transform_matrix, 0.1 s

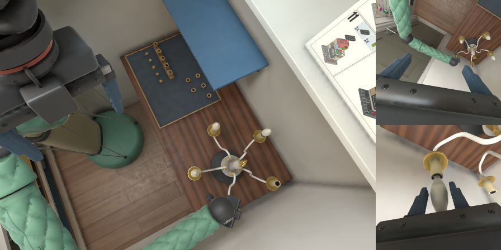R 808 -573 274, 42 -22 -88, 47 88 1, 46. L 463 -317 933, -6 -28 -96, 83 51 -20, 110. Base. Camera 601 -400 1215, 5 24 -97, 99 -11 2
right matrix: -0.775 0.472 0.420 0.808 0.420 0.881 -0.217 -0.573 -0.473 0.008 -0.881 0.274; gripper: 0.046
left matrix: -0.550 0.833 -0.056 0.463 0.810 0.515 -0.283 -0.317 -0.206 -0.201 -0.958 0.933; gripper: 0.110
base: 0.000 0.000 0.000

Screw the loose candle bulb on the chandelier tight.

right matrix: -0.906 0.357 0.229 0.811 0.346 0.934 -0.086 -0.573 -0.245 0.001 -0.969 0.272
left matrix: -0.550 0.833 -0.057 0.464 0.809 0.515 -0.284 -0.316 -0.207 -0.202 -0.957 0.933
